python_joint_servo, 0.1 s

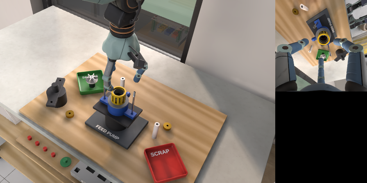R joints 20 14 91 5 64 -136, 458 -165 210, 1 0 -100, -41 91 -1, 76, tips 0 -46 146, 40 23 146, -40 23 146. Torso joints 166. Camera -19 -392 689, 67 24 -71, 41 -91 9
arm.servo_j([0.355, 0.251, 1.582, 0.079, 1.115, -2.381])
arm.gripper.move(0.076)
arm.move_thumb(0.000, -0.046, 0.146)
arm.move_index(0.040, 0.023, 0.146)
arm.move_middle(-0.040, 0.023, 0.146)
torso.move(0.166)

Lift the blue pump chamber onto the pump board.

arm.servo_j([0.377, 0.220, 1.620, 0.084, 1.109, -2.369])
arm.gripper.move(0.077)
